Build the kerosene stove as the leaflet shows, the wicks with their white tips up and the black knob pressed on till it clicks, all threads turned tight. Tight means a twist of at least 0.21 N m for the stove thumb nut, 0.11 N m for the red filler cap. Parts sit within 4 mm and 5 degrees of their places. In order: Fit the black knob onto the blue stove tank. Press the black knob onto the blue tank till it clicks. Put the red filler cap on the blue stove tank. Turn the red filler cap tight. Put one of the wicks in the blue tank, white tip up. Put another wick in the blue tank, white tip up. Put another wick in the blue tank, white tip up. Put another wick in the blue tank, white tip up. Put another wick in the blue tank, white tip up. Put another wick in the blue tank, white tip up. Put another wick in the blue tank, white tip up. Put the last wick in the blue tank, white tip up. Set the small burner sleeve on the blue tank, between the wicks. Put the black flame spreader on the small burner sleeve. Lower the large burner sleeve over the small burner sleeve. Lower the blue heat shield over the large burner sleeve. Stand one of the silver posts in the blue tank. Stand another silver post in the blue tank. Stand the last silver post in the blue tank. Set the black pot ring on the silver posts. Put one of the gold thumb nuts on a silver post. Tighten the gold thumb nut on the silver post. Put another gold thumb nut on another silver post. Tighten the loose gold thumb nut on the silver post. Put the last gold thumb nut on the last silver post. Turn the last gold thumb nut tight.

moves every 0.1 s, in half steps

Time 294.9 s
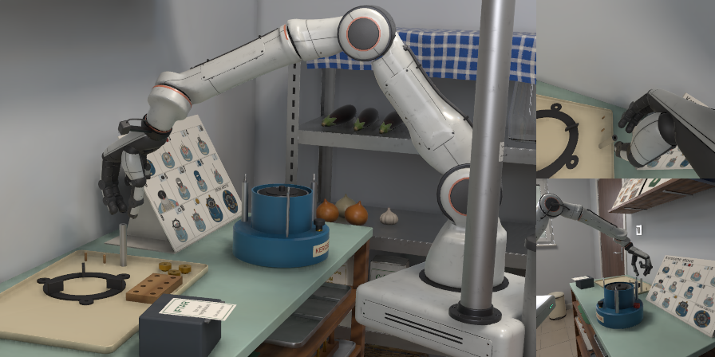C512 R425618713499600503427497568030t521541676i534592678m509592678r486557593l470555585e549518669

R495512498
R502502499
hold
R503496501500500500500
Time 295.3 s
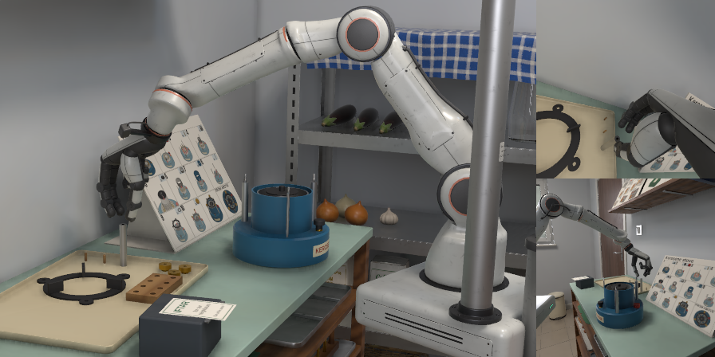C512 R425619713498600502427497568030t521541676i534592678m509592678r486557593l470555585e549519669

hold
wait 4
R504496500
hold
hold
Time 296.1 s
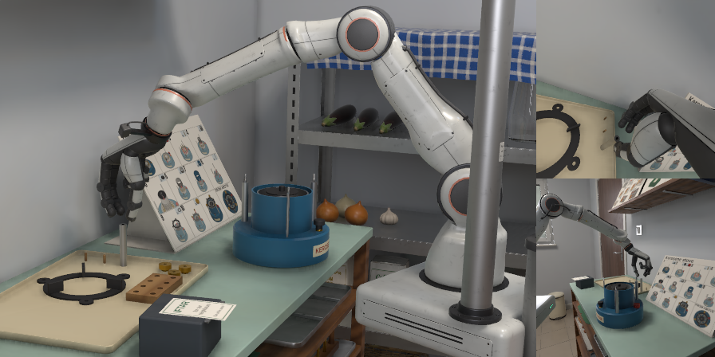C512 R425619713498600502427497568030t521541676i534592678m509592678r486557593l470555585e549519669

hold
R502516499
R503532496
R503536496
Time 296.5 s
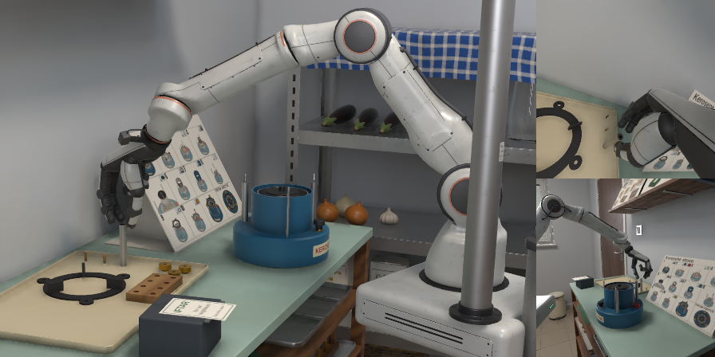C512 R425624712498600502426497568030t521541676i534592678m509592678r486557593l470555585e548520669

R504528498
R503516501
R503504501
hold
hold
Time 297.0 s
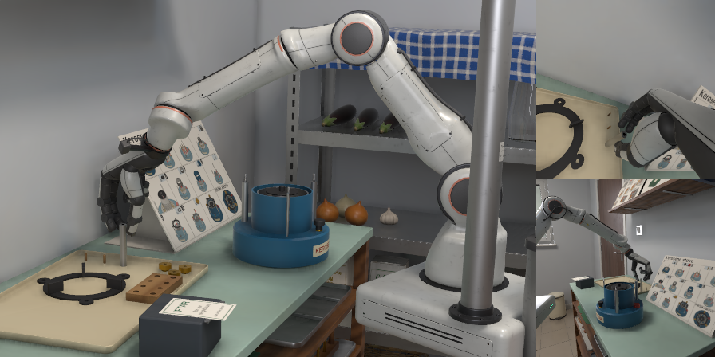C512 R425627712498600502426497568030t521541676i534592678m509592678r486557593l470555585e546521669

R504498498501500502500t500502500i500497500m500498500
R504500498t500505500i500495500m500495500
R502500499i500495500
Rt500504500i500495500m500495500
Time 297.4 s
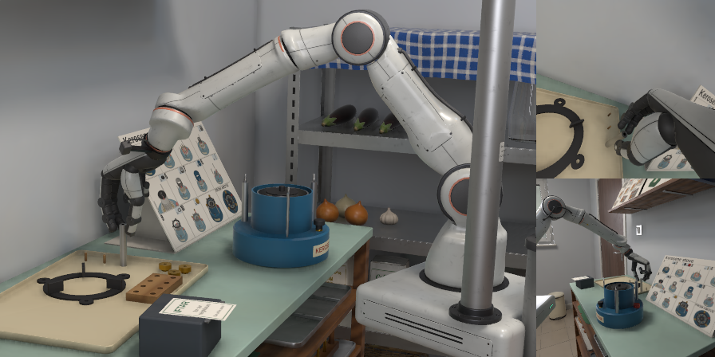C512 R425627712497600503426496568021t521545676i534588678m509588678r486557593l470555585e546520669

Rt500504500i500495500m500495500
Rt500504500i500495500m500495500
Rt500504500i500495500m500495500
Rt500504500i500495500m500495500
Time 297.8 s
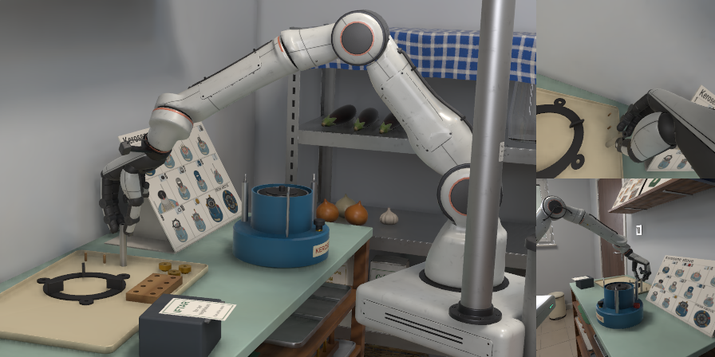C512 R425627712497600503426496568011t522550677i534582678m509582678r486557593l470555585e546521669

Rt500504500i500495500m500495500
Rt500499500i500494500m500495500
Rt500504499i499498499m500498499
Rt501514495i498495497m499496497r500501497l500501497
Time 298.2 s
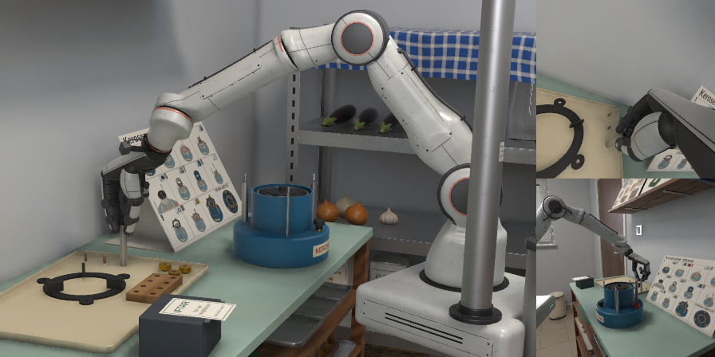C512 R425627712497600503426496568007t522549677i534577679m509578678r486557593l470555585e546521669

Rt502523492i498493496m499493495r500500496l501500496
Rt502523492i498490496m499491495r500500496l501501496
Rt502520493r500500496l501501496
Rr500500496l501501496
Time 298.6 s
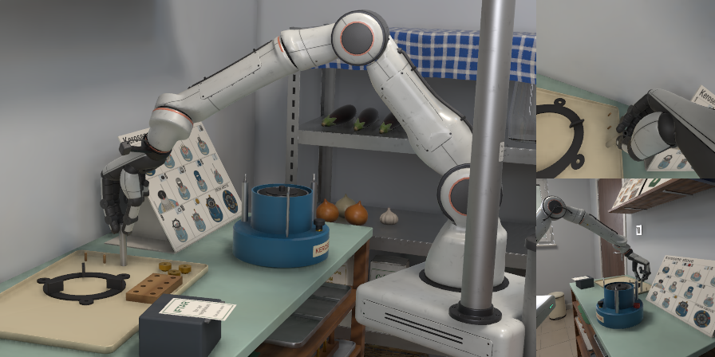C512 R425627712497600503426496568003t522554676i534578678m508578677r486557588l470556580e546521669

Rr499501496
Rr499501496l500501497
Rr500501496l500501497
R503494501
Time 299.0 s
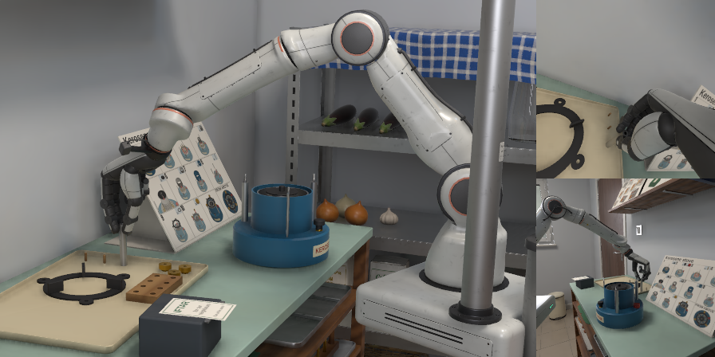C512 R425627712497600503426496568003t522554676i534578678m508578677r486558583l470558576e546521669

R503480501t501519493r500501497l500501497
R504464500500498500500
R516452501498492501500
R530446503496488500500r499502499l500501499
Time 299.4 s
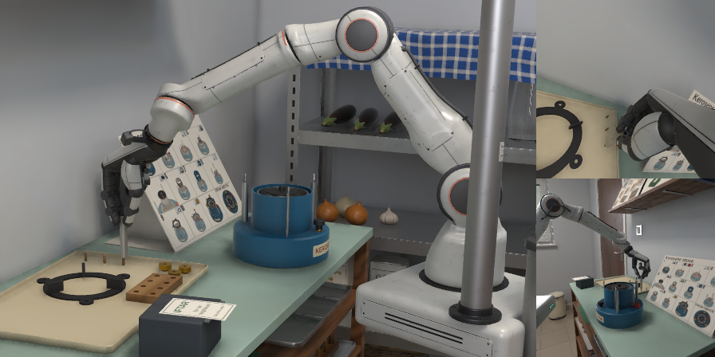C512 R426621712497600502425496566003t522554676i534578678m508578677r486559580l469559573e549518669

R554444509493480499500
R571448512490472498500
R577454511489470496500
R574458510489470496500
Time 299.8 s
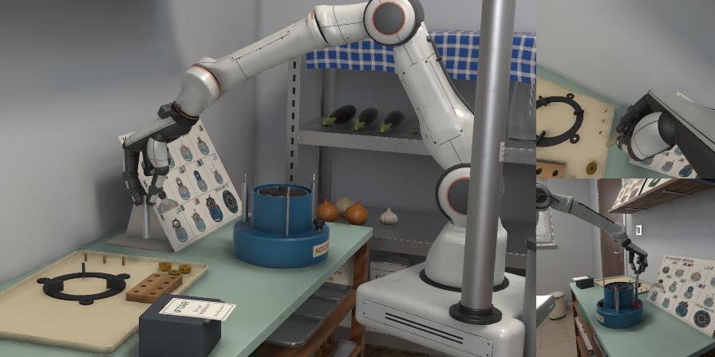C512 R439610714499600497414500551003t522554676i534578678m508578677r486560580l469560572e563510670

R574460510489470496500
R572460511488468495500
R575458512488466495500
R572460511490468494500
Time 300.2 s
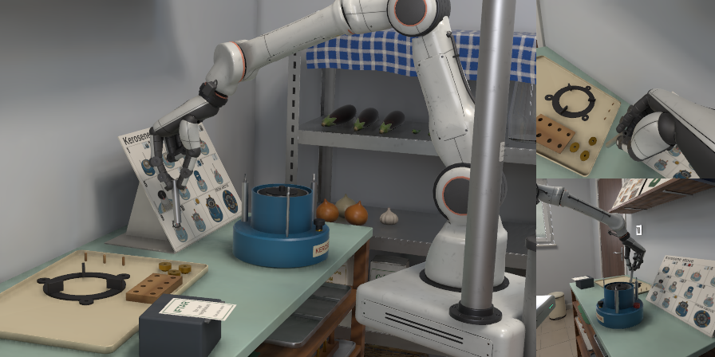C512 R455602716503600491404506529003t522554676i534578678m508578677r486560580l469560572e574506670

R572460511489466492500
R572460509489466492500
R574460510491466491500
R574458510491466491500
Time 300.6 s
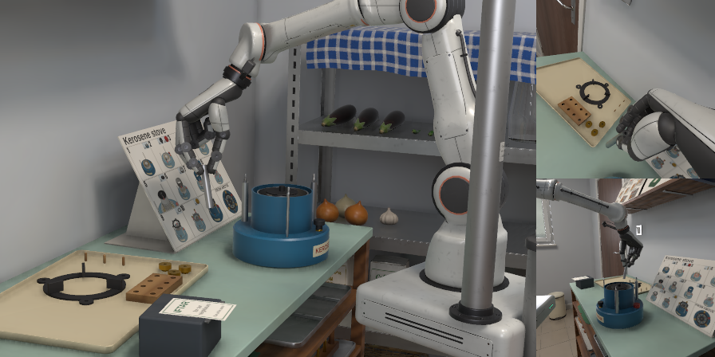C512 R472594718511599488401511504003t522554676i534578678m508578677r486560580l469560572e580505670

R577460511492466488500
R580458512492466488500
R581456511492468488500
R583456510494468487500
